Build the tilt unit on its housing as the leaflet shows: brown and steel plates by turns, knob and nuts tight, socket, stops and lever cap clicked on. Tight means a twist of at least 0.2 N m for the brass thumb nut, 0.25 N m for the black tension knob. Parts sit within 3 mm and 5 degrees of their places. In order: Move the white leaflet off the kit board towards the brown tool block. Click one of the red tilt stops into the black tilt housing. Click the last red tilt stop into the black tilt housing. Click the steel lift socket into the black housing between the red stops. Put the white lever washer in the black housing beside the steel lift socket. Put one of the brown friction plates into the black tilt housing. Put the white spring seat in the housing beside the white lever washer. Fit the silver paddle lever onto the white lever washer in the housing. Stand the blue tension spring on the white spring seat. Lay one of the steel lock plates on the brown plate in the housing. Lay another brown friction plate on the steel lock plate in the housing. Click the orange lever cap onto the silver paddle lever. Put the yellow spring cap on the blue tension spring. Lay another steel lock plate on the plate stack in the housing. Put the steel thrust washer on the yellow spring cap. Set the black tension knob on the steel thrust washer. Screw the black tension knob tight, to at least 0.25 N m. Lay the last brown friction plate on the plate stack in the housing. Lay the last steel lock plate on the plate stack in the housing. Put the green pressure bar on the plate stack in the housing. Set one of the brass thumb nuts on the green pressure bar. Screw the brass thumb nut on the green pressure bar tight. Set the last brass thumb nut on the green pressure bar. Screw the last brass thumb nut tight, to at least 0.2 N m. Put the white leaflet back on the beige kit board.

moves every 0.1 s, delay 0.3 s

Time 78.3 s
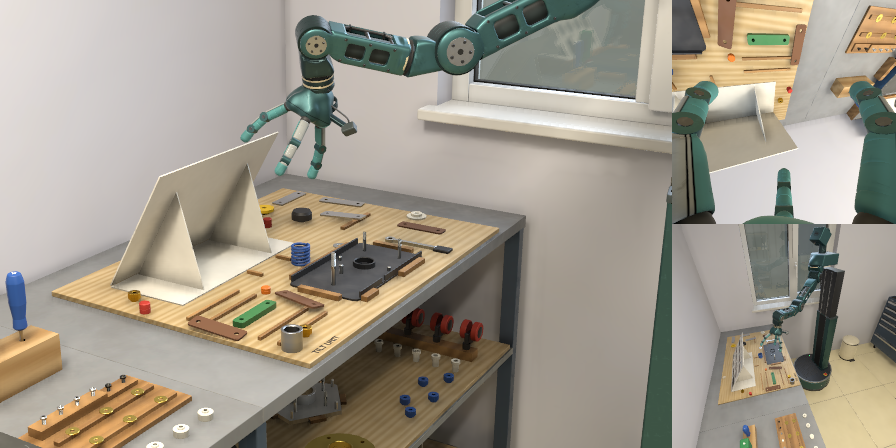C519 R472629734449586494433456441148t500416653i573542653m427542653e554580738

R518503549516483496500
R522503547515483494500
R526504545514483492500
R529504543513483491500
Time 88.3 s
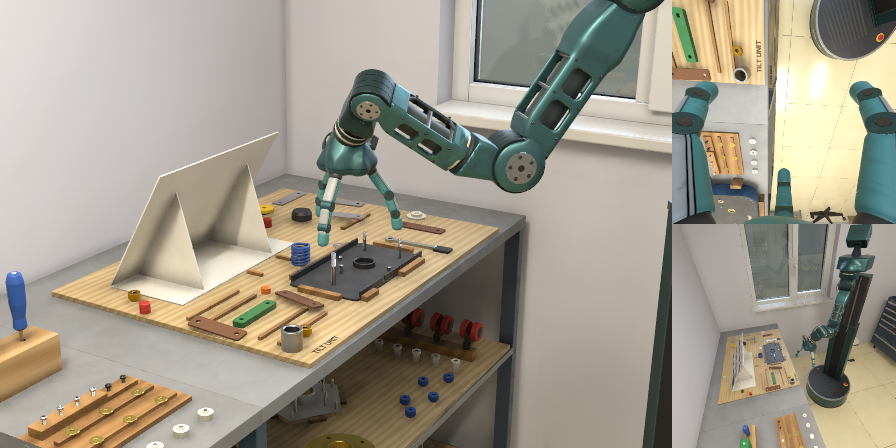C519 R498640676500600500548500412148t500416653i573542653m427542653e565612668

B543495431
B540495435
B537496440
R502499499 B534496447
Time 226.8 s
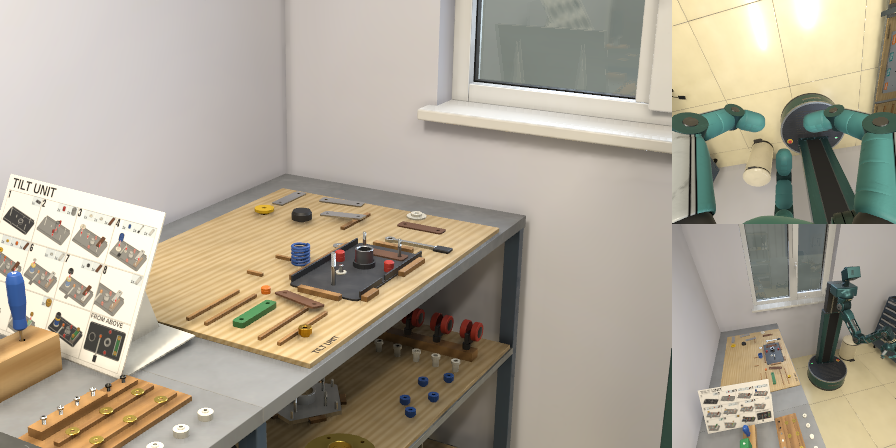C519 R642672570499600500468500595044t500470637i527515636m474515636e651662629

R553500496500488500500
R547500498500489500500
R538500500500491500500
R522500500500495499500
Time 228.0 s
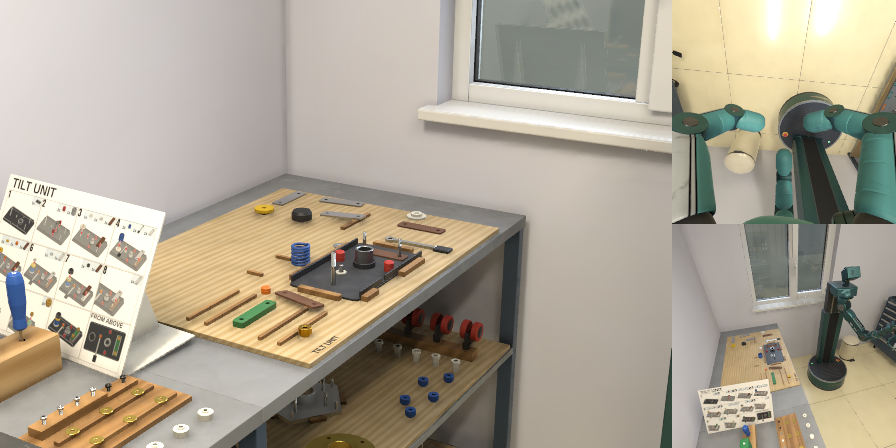C519 R676672566500600500444500583044t500470637i527515636m474515636e668662626

B500500475
R499500500 B500500470
B500500466
B500500462
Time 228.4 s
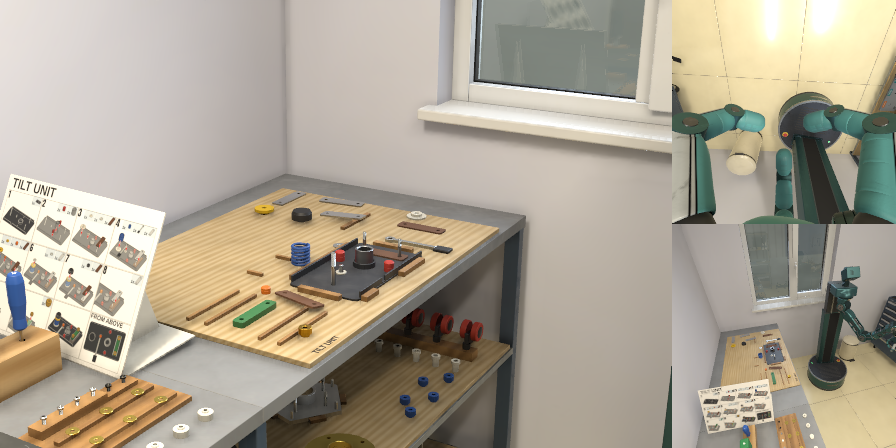C519 R666672567500600500450500586044t500470637i527515636m474515636e663662627

B500500457
B500500452
B500500448
R499500501 B499500444
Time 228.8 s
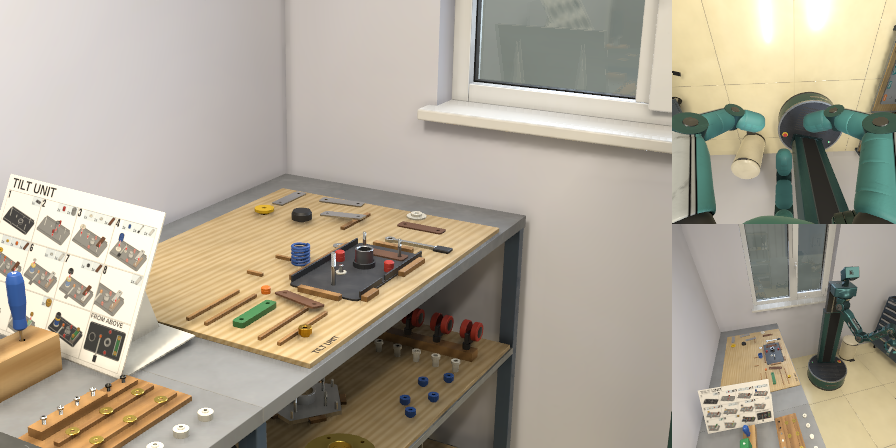C519 R652672570500600500458500591044t500470637i527515636m474515636e655662630

B499500441
B500500437
B500500433
B500500430
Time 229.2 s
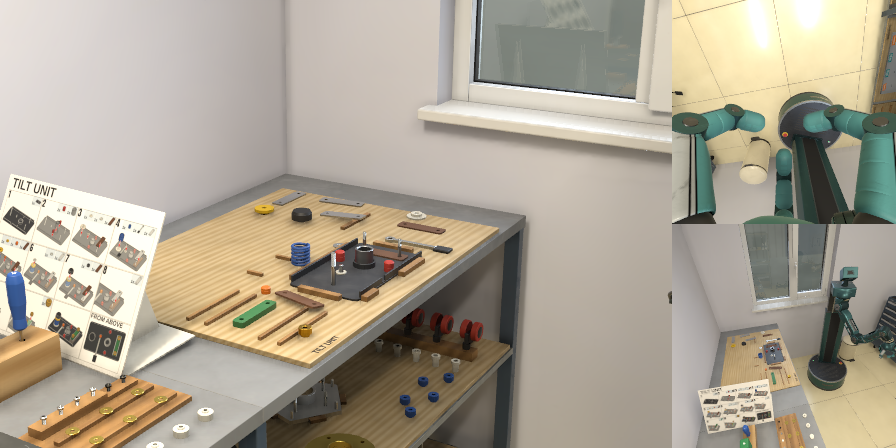C519 R628672578500600500476500597044t500470637i527515636m474515636e643662636

B500500427
B500500424
B499500421
B499500419
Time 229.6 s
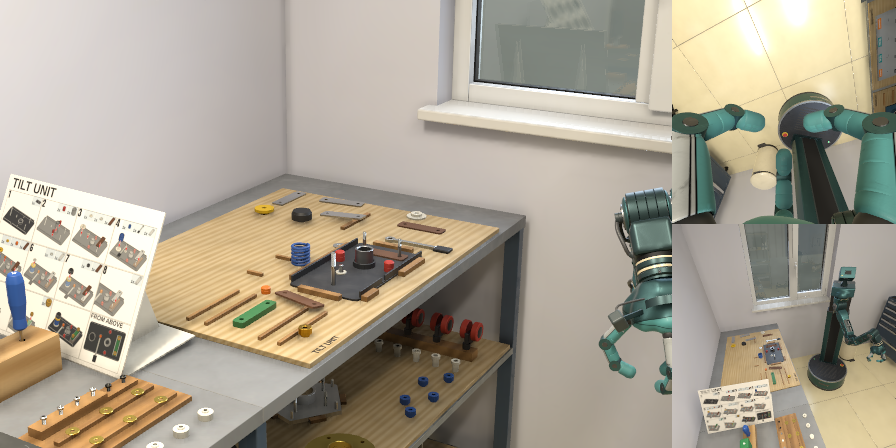C519 R605672590500600500494500600044t500470637i527515636m474515636e629662645

B500500417
B500500415
B500500414
B500500413
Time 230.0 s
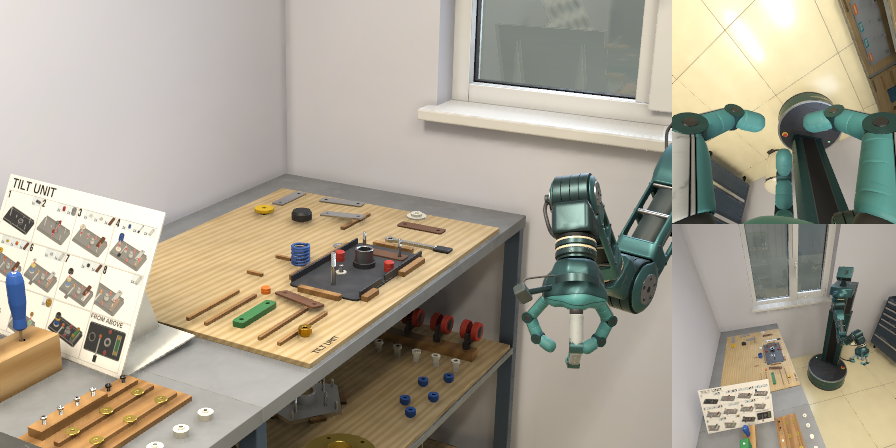C519 R580672612500600500517500599044t500470637i527515636m474515636e616662660

R500499501 B500500411
B500500410
B499500410
B499500410
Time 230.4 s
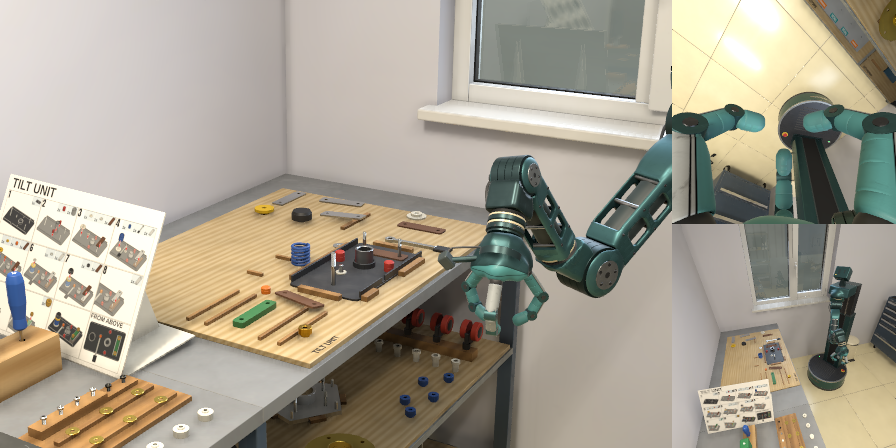C519 R559672641501600500542500591044t500470637i527515636m474515636e606662678

B500500410
B500500410
B500500411
B500500411
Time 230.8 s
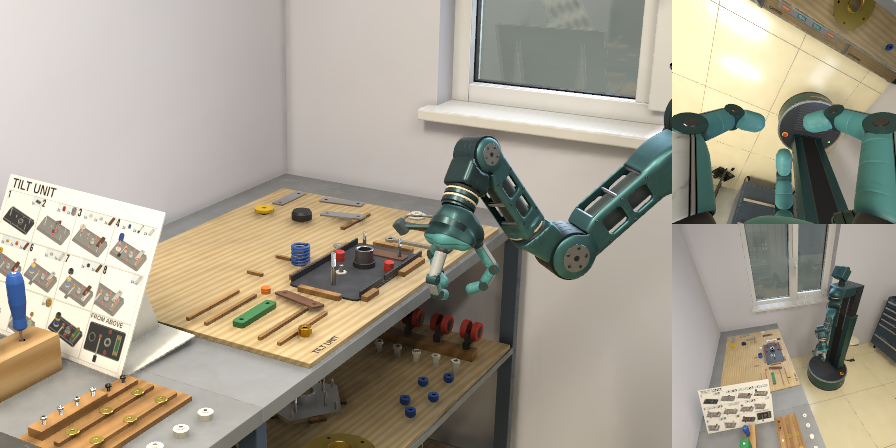C519 R545672680500600500566500575044t500470637i527515636m474515636e601662700

B500500413
B500500415
B500500417
B500500419
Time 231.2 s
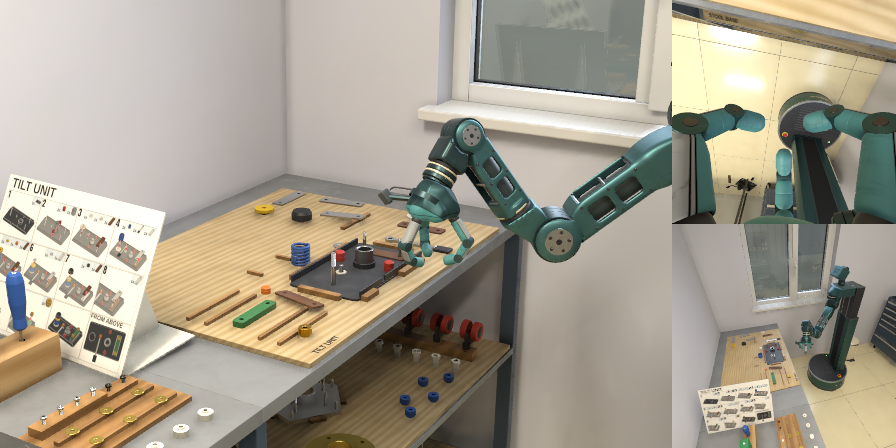C519 R543672712501600500582500558044t500470637i527515636m474515636e602662721

B499500421
B499499423
R500500499 B500499426
B500499430
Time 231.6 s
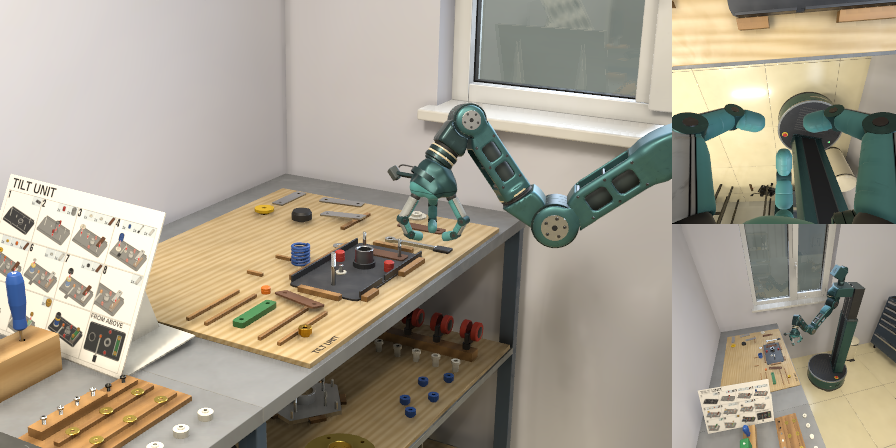C519 R548672745500600500593500537044t500470637i527515636m474515636e608662740

B500499433
B500499437
B500499440
B499499444
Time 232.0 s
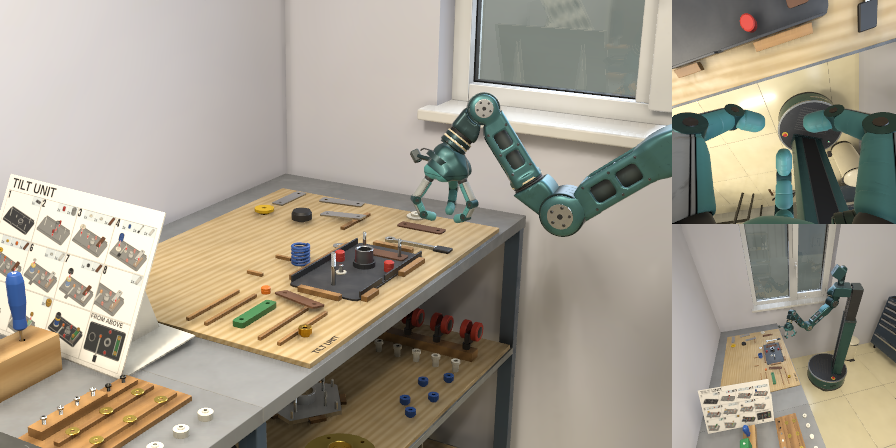C519 R559672772500600500599500517044t500470637i527515636m474515636e616662755

B499499448
B500499453
B500499457
R500500500 B500499461
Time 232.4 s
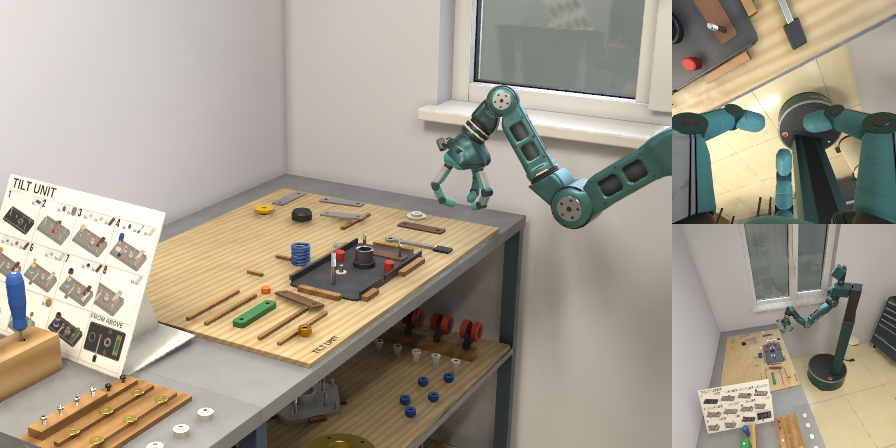C519 R572672792500600500600500500044t500470637i527515636m474515636e625662765

B500499466
R500500499 B500499471
R499500499 B499499476
B499499480
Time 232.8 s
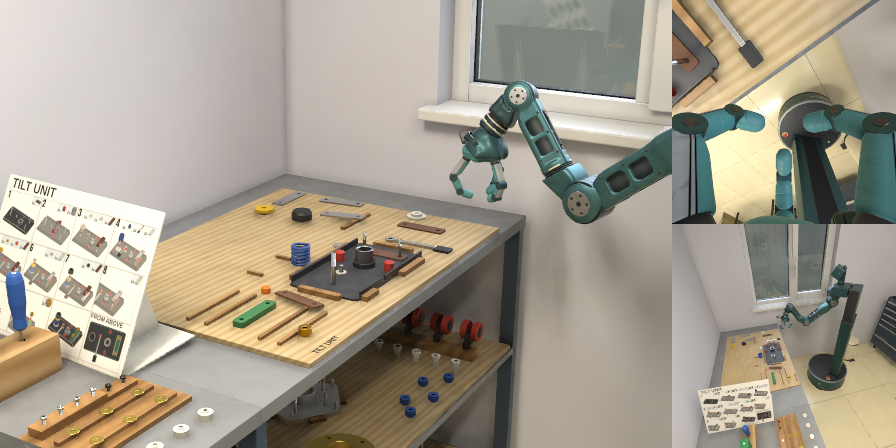C519 R582672805500600500599500488044t500470637i527515636m474515636e633662772

B500499485
B500499490
R500500500 B500499495
B502499502
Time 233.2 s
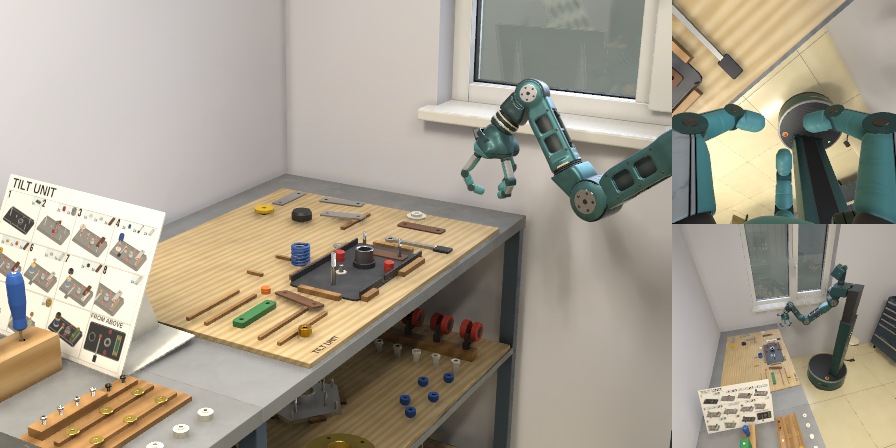C519 R589672811500600500598500482044t500470637i527515636m474515636e636662774

B507499511
B513500524
R499501501 B520500538
B527501549
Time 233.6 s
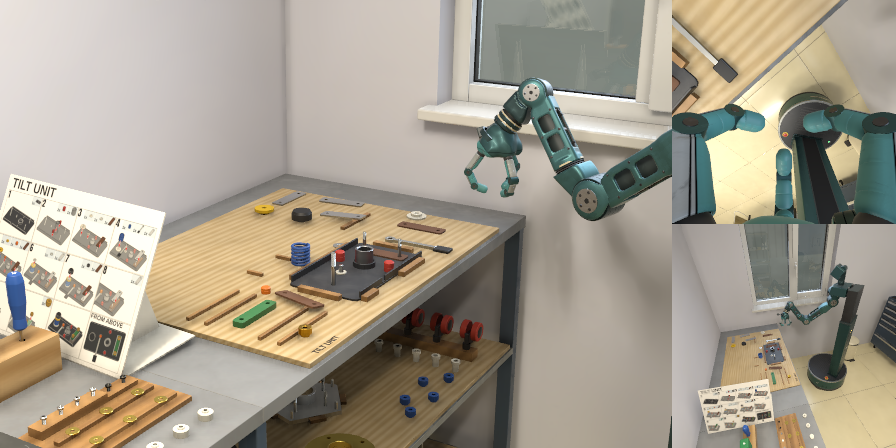C519 R589671811500600500598500482044t500470637i527515636m474515636e637662776

B533501560
R499500500 B537502570
B541503578
R498500499 B546504584
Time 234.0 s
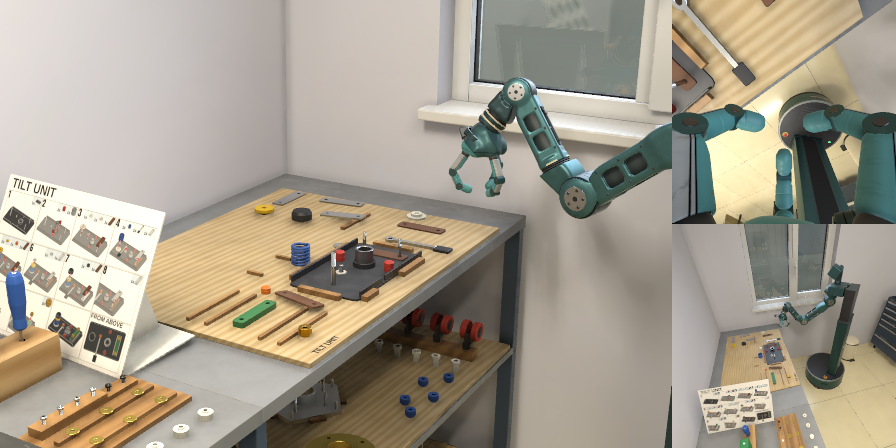C519 R576672811500600500600500492044t500470637i527515636m474515636e628662780

B549505587
B551505589
B552506589
B553506588
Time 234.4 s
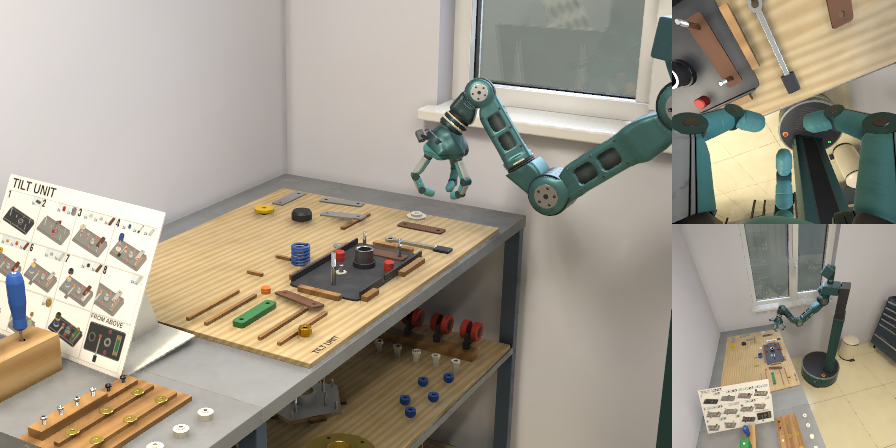C519 R549672802500600500599500517044t500470637i527515636m474515636e609662785

B552506586
B550506581
B547505576
B545505569
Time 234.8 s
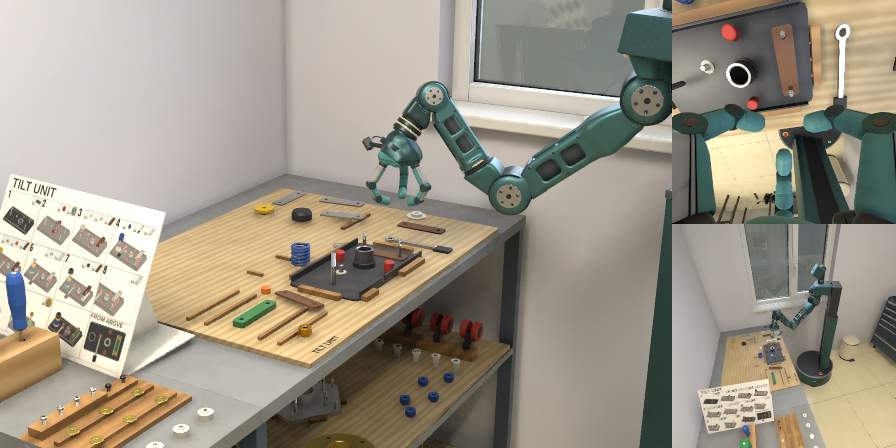C519 R525672787500600500591500541044t500470637i527515636m474515636e587662785

R501500500 B541504562
B536504554
B530503544
R501499500 B524503534
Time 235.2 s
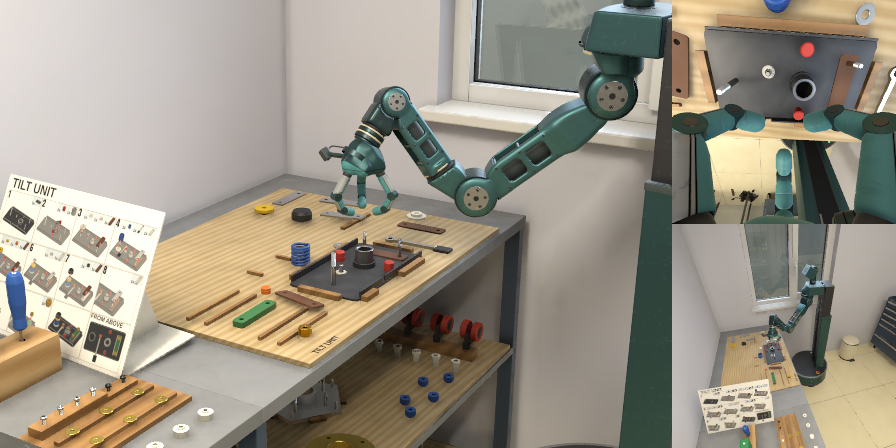C519 R509672772501600500582500557044t500470637i527515636m474515636e569662781

B517502524
B511502515
R501499501 B505502507
hold
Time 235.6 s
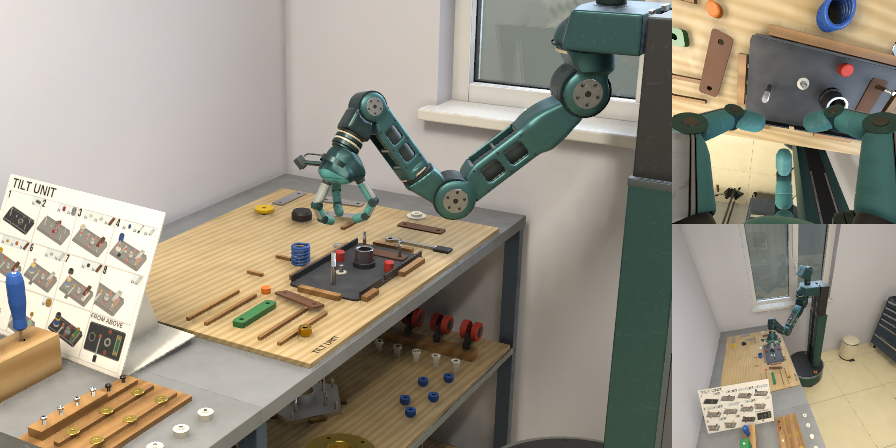C519 R500672763501600500575499566044t500470637i527515636m474515636e559662778

hold
hold
hold
hold
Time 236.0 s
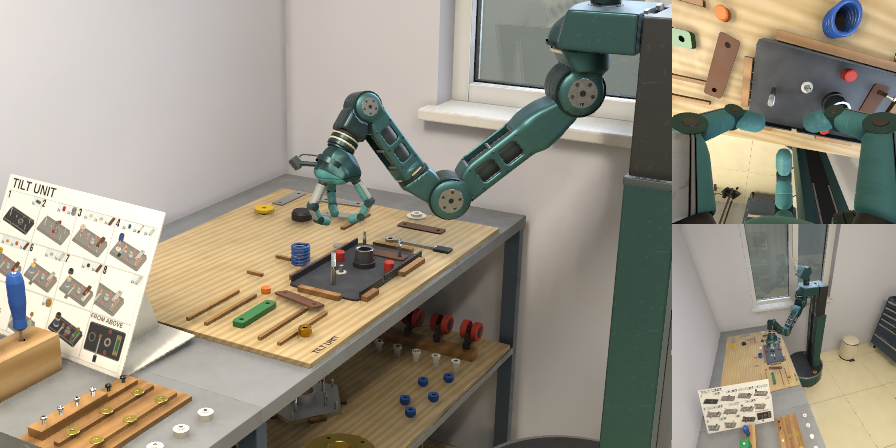C519 R500672763500600500574500567044t500470637i527515636m474515636e557662778

hold
hold
hold
hold
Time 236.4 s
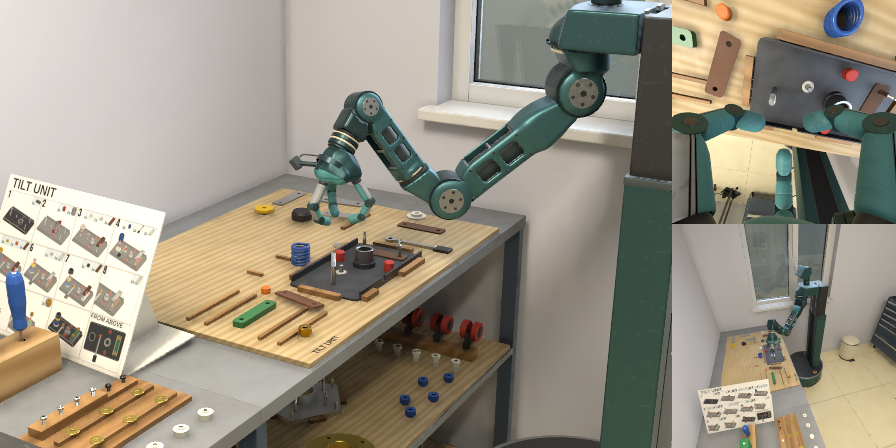C519 R500672762500600500574500567044t500470637i527515636m474515636e558662778

hold
B502500498
B507500493
B510500489
B507500489
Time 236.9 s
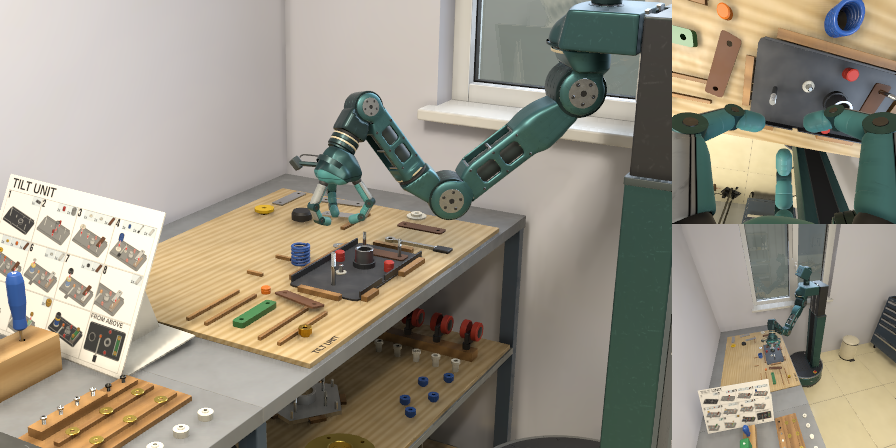C519 R499672762500600500574500567044t500470637i527515636m474515636e557662778

hold
hold
hold
hold
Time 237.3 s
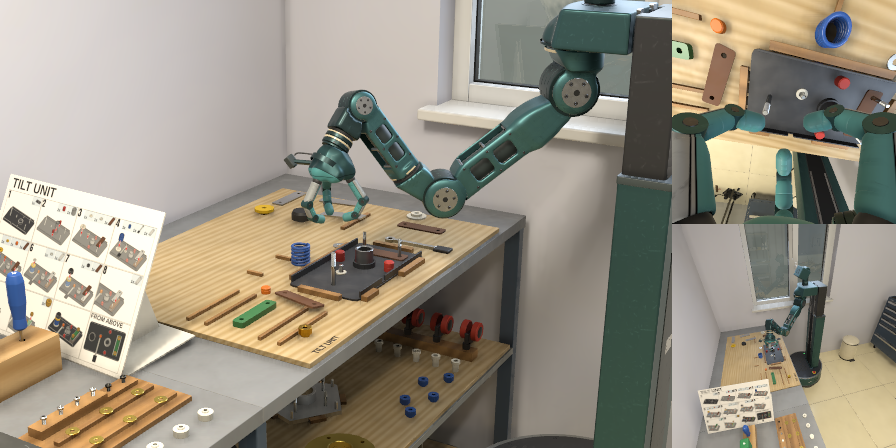C519 R496672767501600500576500565044t500470637i527515636m474515636e555662781

hold
hold
hold
hold
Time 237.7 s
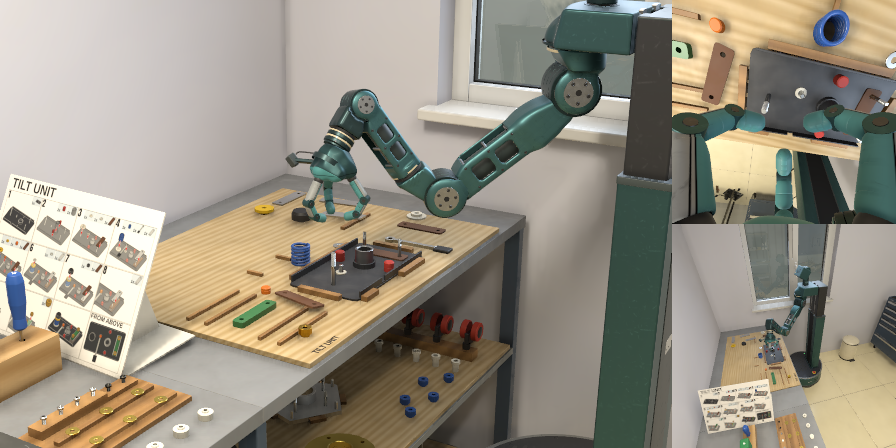C519 R497672766501600500576500566044t500470637i527515636m474515636e555662781

Rt500498502i501501502m498501502
Rt500487510i511506510m489507510
Rt500471516i528516517m472516517
Rt500461513i537521513m463521513
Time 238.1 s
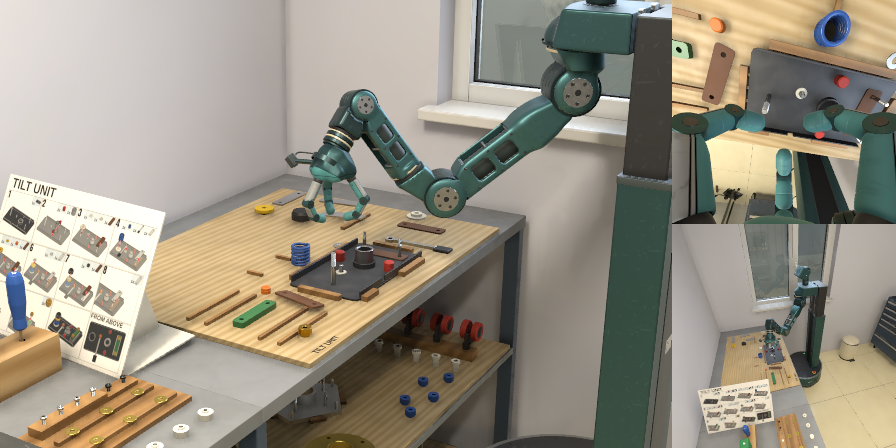C519 R497672766500600500575500566047t500468639i528516638m472516638e555662781

Rt500465505i533519505m467519505
Rt500476499i520511499m480511499
R500500501
Rt500495499
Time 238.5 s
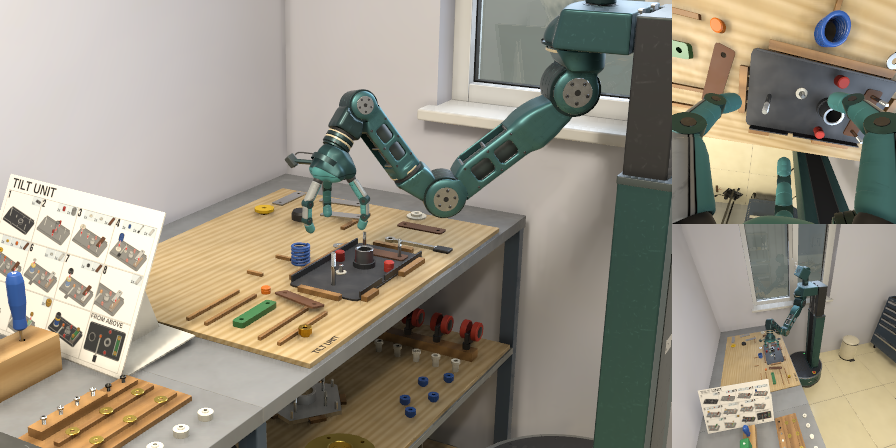C519 R497672766500600500575500566130t500428654i564537654m436537654e555662781

hold
hold
R500504513500503500500t500511500i495497500m504497500
R499508528500507500500t500513500i491495500m509495500
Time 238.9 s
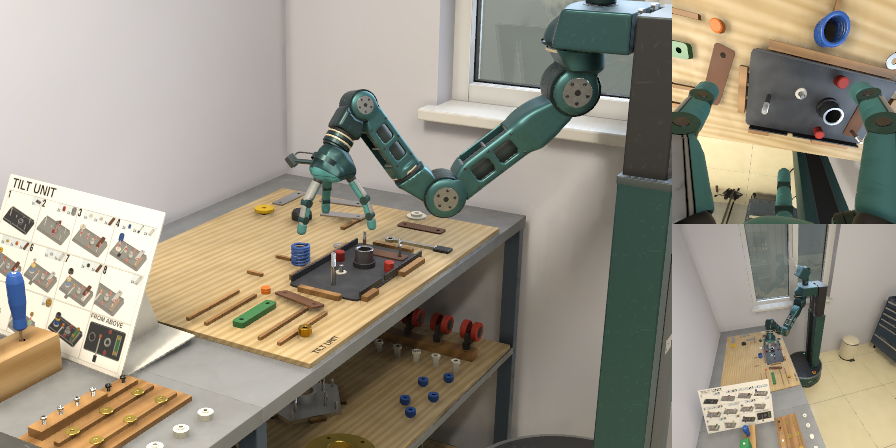C519 R497672766500600500575500566148t500416652i573542653m427542653e555662781

R500509543500510500500t500511500i490494500m510494500
R502506550500512500500t500507500i491495500m509495500
R504505553500512500500t500505500i491495500m509495500
R507505553500512500500t500504500i491495500m509495500
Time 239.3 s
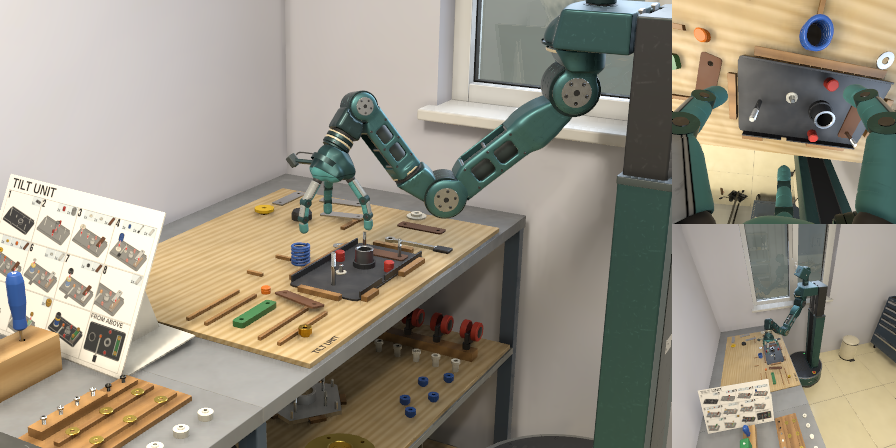C519 R497674776501600500581500559129t500428653i564537653m436537653e557664786

R509504552500513500500t500505500i491495500m509495500
R511503551501513500500t500506500i491495500m509495500
R514504551501513500500t500508500i490494500m509495500
R517504552501513500500t500508500i490494500m510494500
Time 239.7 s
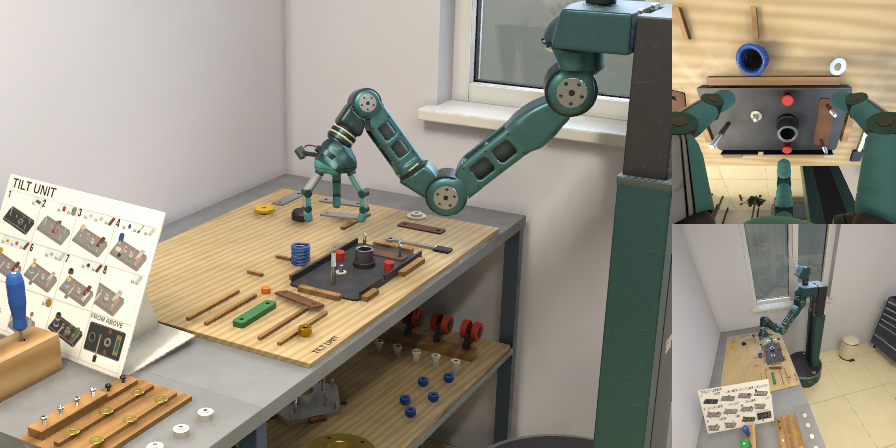C519 R500676801500600499591500541105t500436653i552530653m448530653e560666798

R519503551500513500500t500508500i490494500m510494500
R521503549500513500500t500508500i490494500m510494500
R523504547501513500500t500508500i489494500m511494500
R525504547501513500500t500510500i489494500m511494500
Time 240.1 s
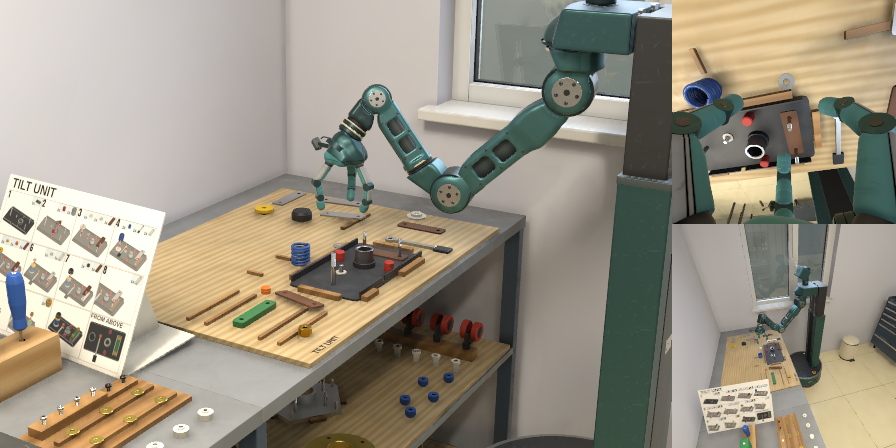C519 R506678820500600499597500525083t500445653i541524653m459524653e565668808

R528504546501513500500t500512500i490494500m511494500
R530505544500513500500t500512500i495497500m505497500
R532506542500513499500t500513499i496498499m504498499
R534506541500514499500t500504499i494497498m506496498
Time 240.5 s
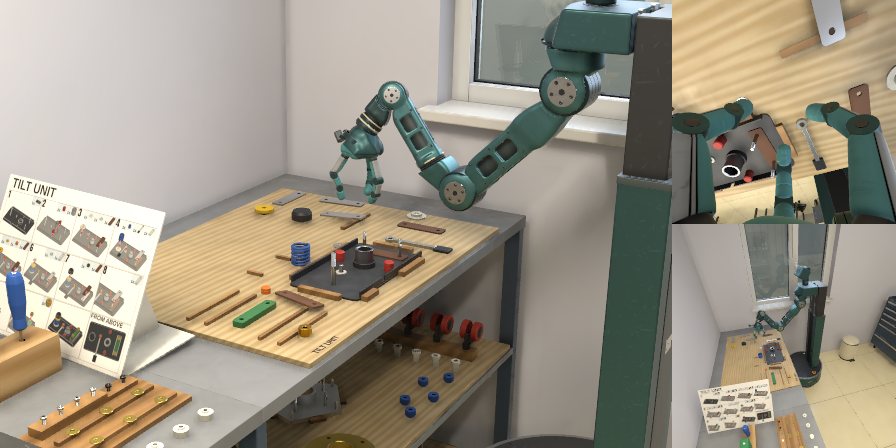C519 R518680843499600500600501504052t500460653i527516653m473516653e572670817

R536506539501514500500t500511496i483490493m517490493
R537507536501513500500t500504500i500500501m500500501
R539509534501513500500t500506499i496498499m504498499
R539512532500513499500t500499502i508505503m492505503
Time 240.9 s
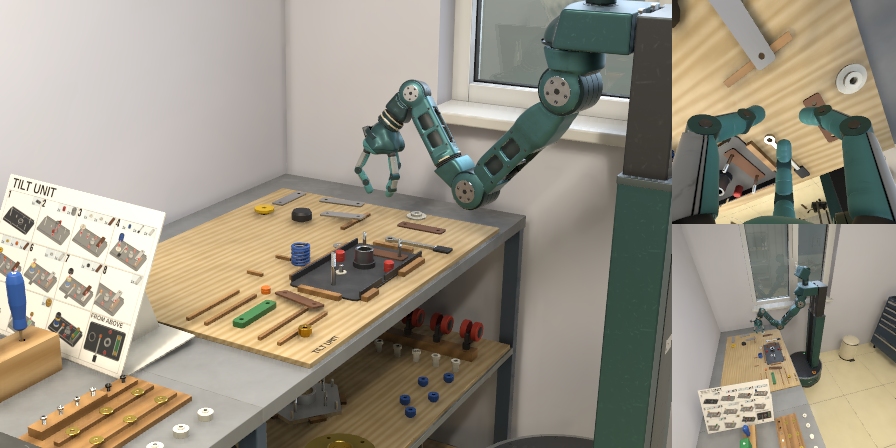C519 R533682859499600500599501484027t500472650i516509649m484509649e581672824

R534516525500511499500
R525518518500508500500
R513512509501504500500
R505504503
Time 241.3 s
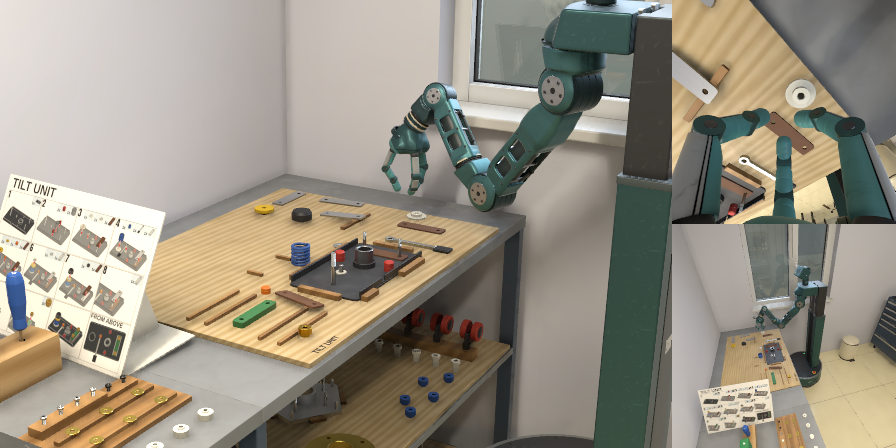C519 R547687871500600500595500469036t500472652i522513652m478513652e591675827

hold
hold
R498510499
R497520498
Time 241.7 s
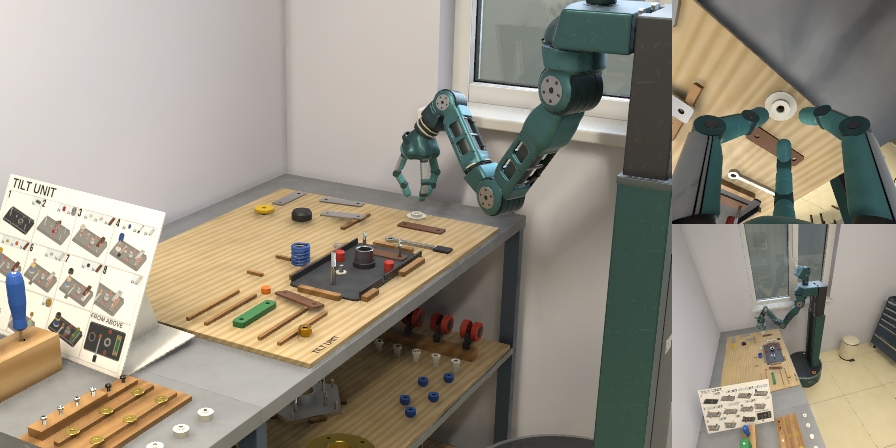C519 R550690873500600500594500465039t500472652i524514652m476514652e594677826

R497524498
R498521499
R499516500500500500500
R500511500
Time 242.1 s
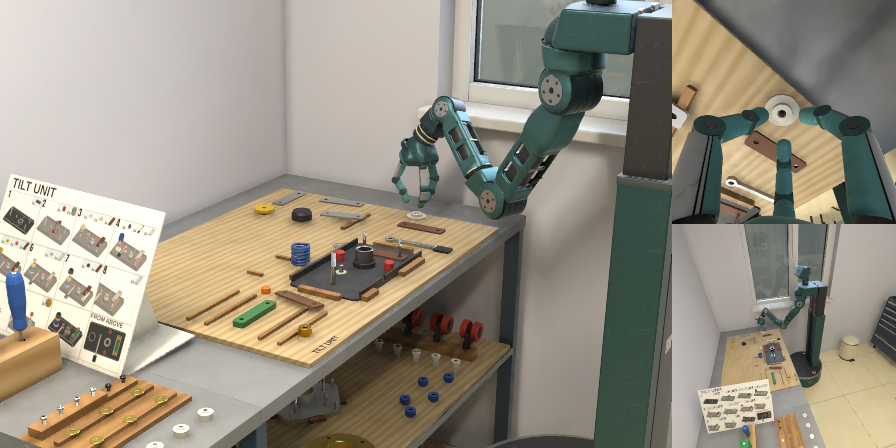C519 R549697873500600500594500465039t500472652i524514652m476514652e595679823

R500505500
R500502500
hold
hold
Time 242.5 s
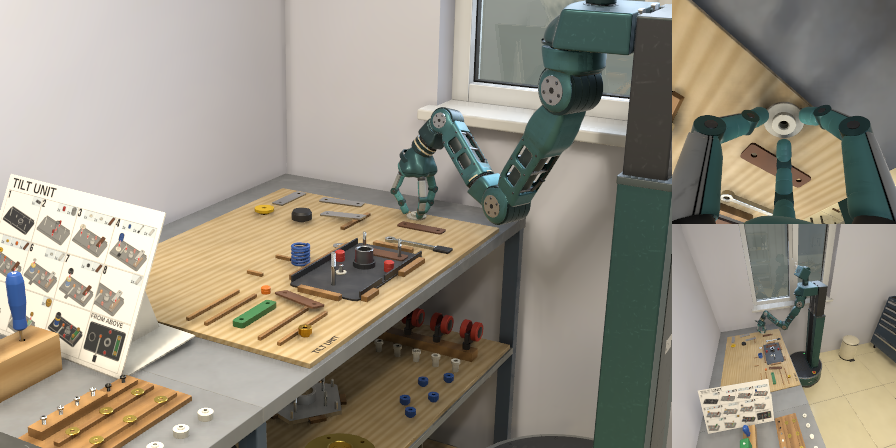C519 R549702873500600500594500465039t500472652i524514652m476514652e596681821

Rt500503500i498499500m502499500
Rt500505500i496498500m504498500
Rt500505500m504498500
Rt500505500i496498500m504497500
Rt500505500i500500499m501500500
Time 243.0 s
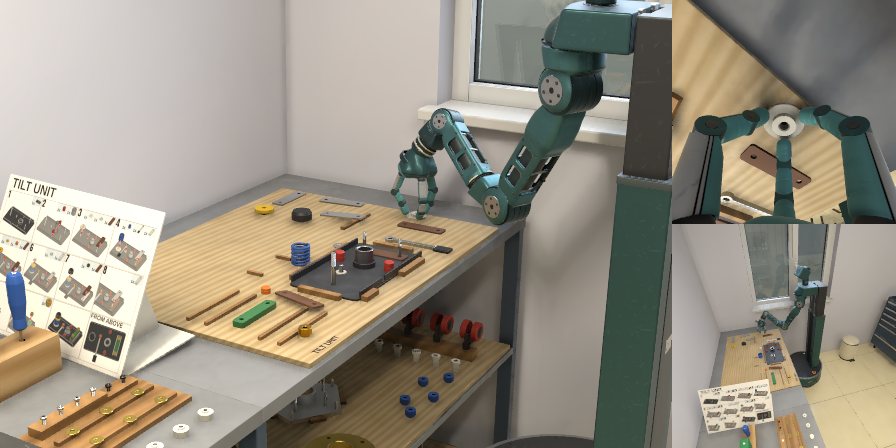C519 R549702873500600500594500465034t500475653i522513653m478513653e596681821

Rt500502499i496498498m504498498
Rt500507497i490494496m510494496
Rt500511494i484491493m516491492
Rt500513494i482489491m518489491
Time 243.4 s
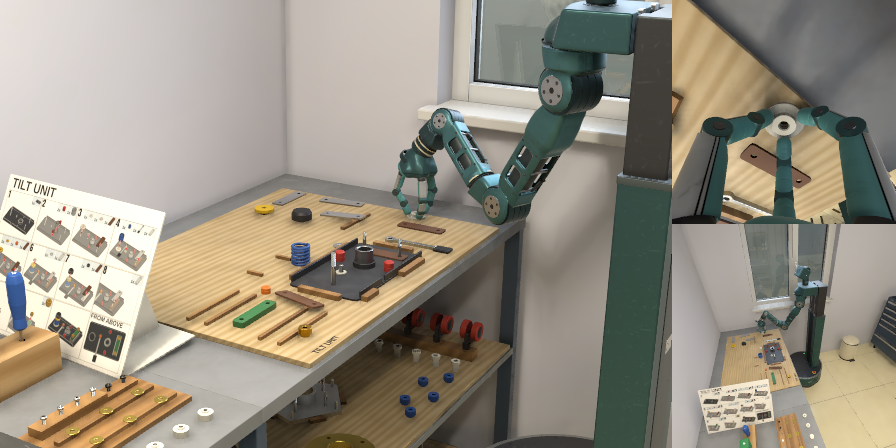C519 R549702873500600500594500466033t500478653i522513652m478513653e596680821

hold
hold
R500491499
R498481496500499500500
R490473485500496500500
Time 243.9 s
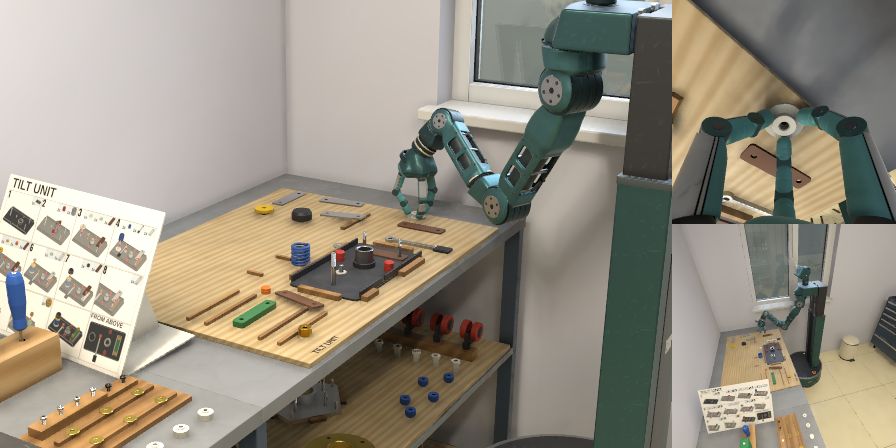C519 R549702873500600500594500465032t500478652i522513653m478513653e596680821

R482472473500492500500
R475476464500489500500
R471481459499488500500
R470486456499487500500
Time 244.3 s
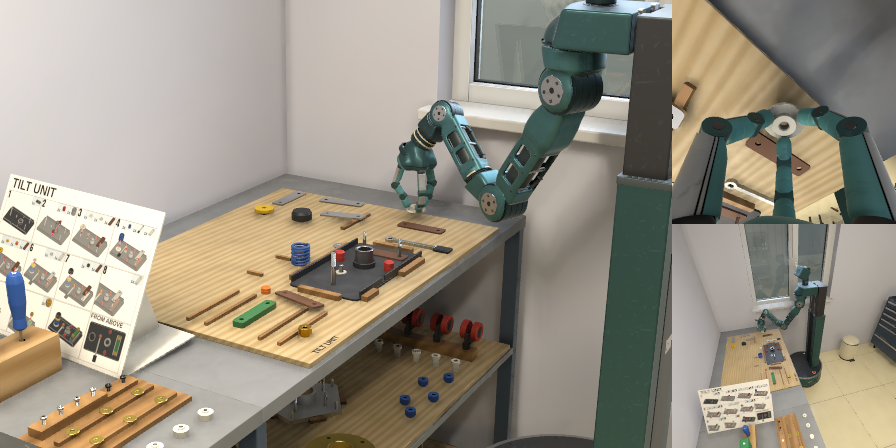C519 R545692867500600500596500471032t500478652i522513653m478513653e592678822

R471488456500486500500
R472491455500486500500
R472492454499486500500
R474493452499486500500
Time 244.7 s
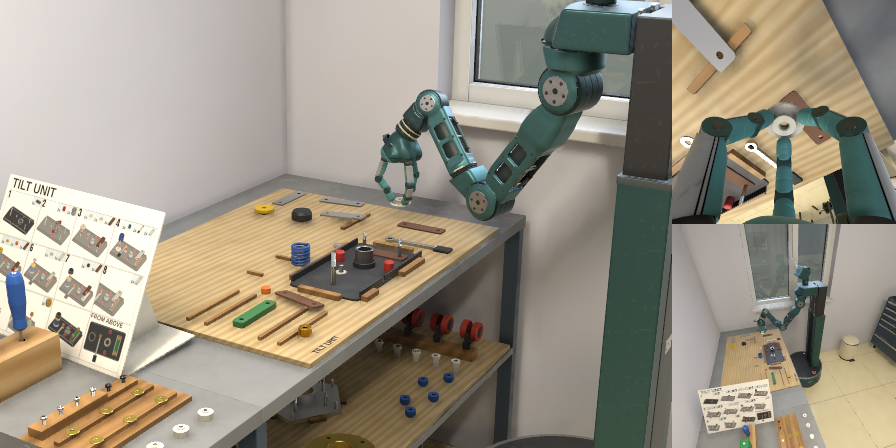C519 R533685849500600501599500490032t500478652i522513653m478513653e584677818

R475494452499486500500
R476494451500486500500
R477495451500486500500
R480496450499486500500
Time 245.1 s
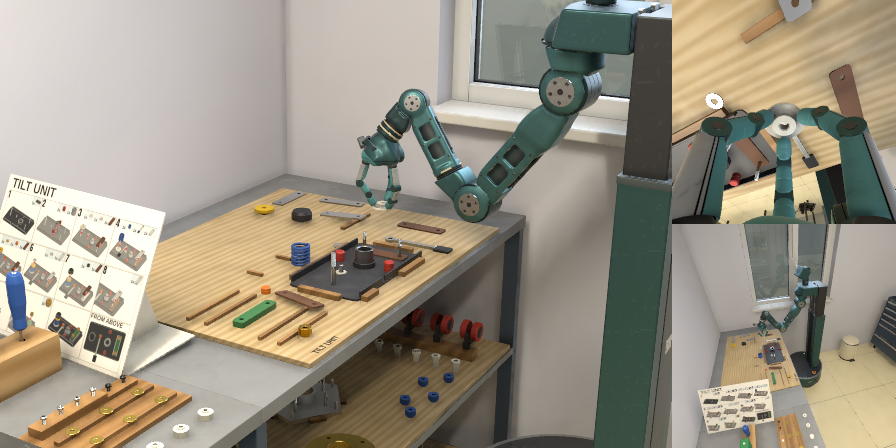C519 R522682829500600500599500510032t500478652i522513653m478513653e576676810

R481496450499487500500
R482496449499487501500
R483497448499487501500
R485497448500487500500
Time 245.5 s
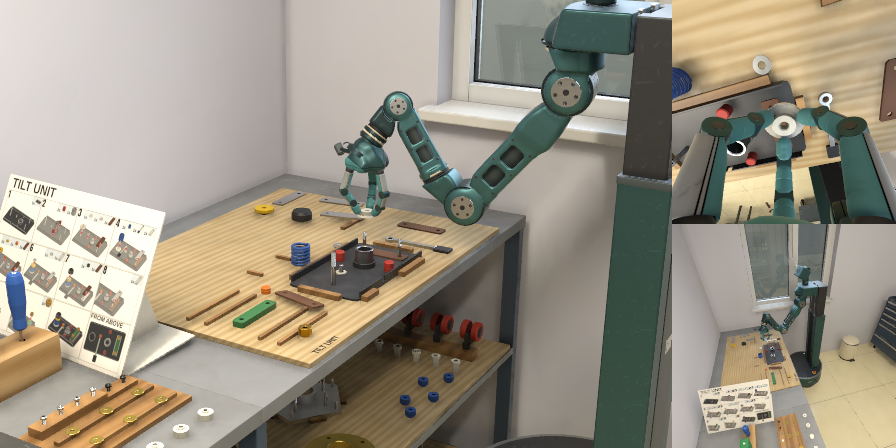C519 R514681810501600500596499528032t500478652i522513653m478513653e569674801

R487497448500487500500
R489498447499487500500
R490498446499487500500
R491497446499488501500
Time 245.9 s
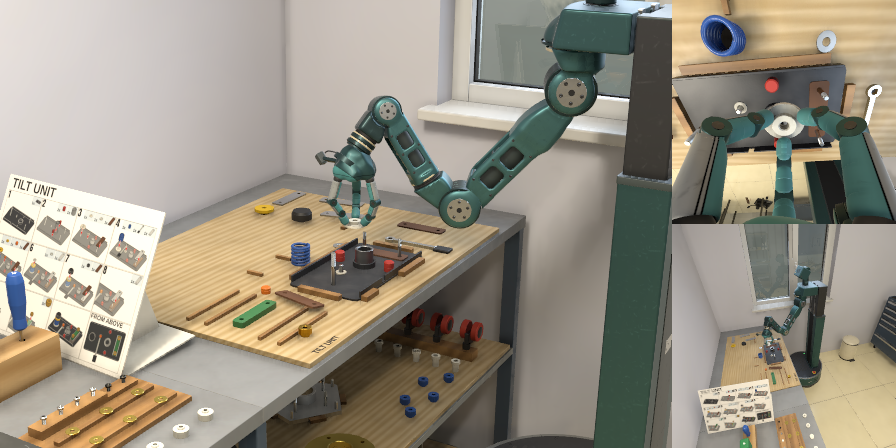C519 R507679788501600501589499545032t500478652i522513653m478513653e565671790

R492498448500488501500
R493498454500490500500
R494498463499492500500
R496499479
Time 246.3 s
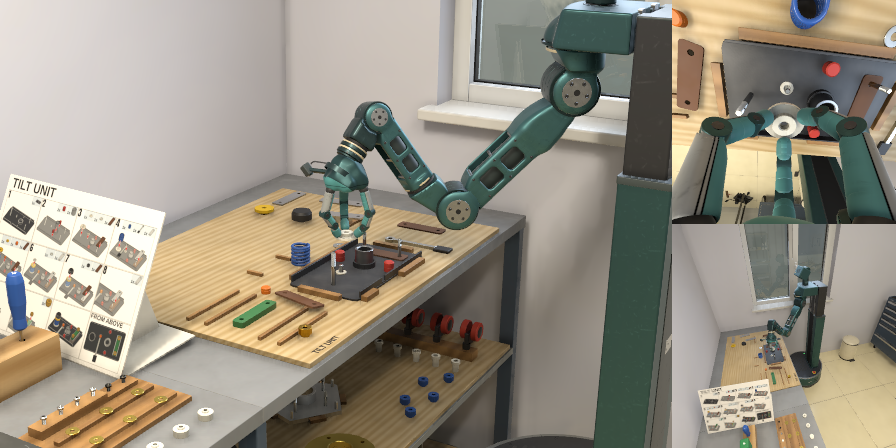C519 R503679766500600500579499561032t500478652i522513653m478513653e561668779

hold
hold
hold
hold
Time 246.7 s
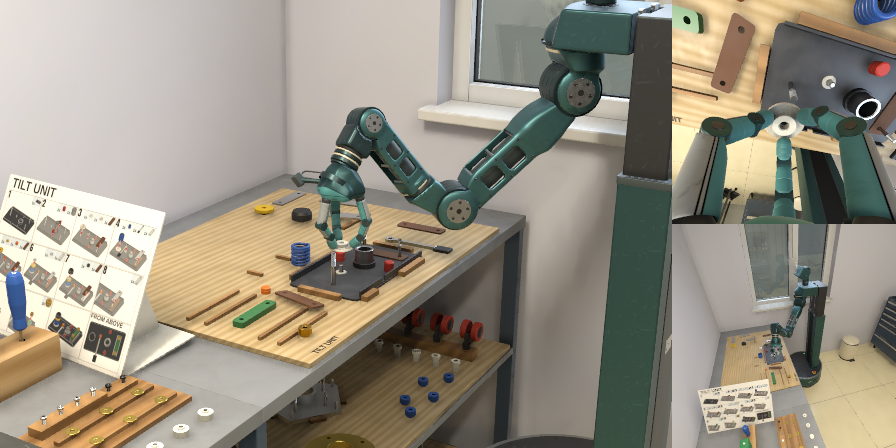C519 R501678753501600500573499568032t500478652i522513653m478513653e560666774

R496503505500500501500
R493506511
R492508513499500501500
R493508511
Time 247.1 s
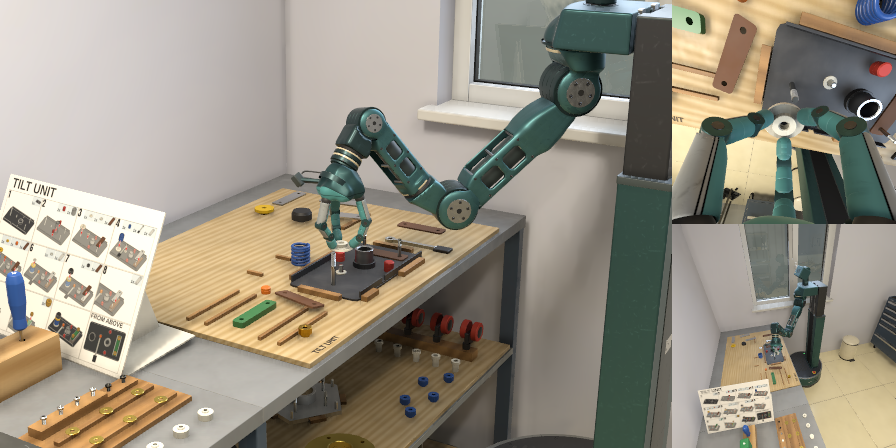C519 R501678753500600500573500568032t500478652i522513653m478513653e560666774

R496507506
R498506502
R500505500
R500505500
